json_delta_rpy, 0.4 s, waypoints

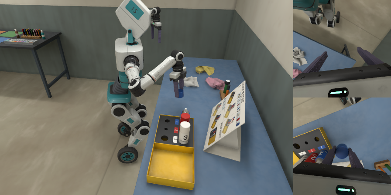R 339 -488 171, 11 -7 -99, 70 71 3, 50. L 314 343 258, 0 0 -100, -31 95 0, 128. Base. Camera 13 -1537 888, 9 82 -57, 99 -12 -1

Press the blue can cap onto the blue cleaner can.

{"right": {"position": {"x": -4.2, "y": -26.5, "z": 6.0}, "rotation": {"roll": 1.2, "pitch": 1.6, "yaw": -10.0}, "grip": 0.37}, "left": {"position": {"x": 0.2, "y": -0.2, "z": 0.0}}, "base": {"forward": 0.1, "left": 0.0, "turn_left": 0.0}}
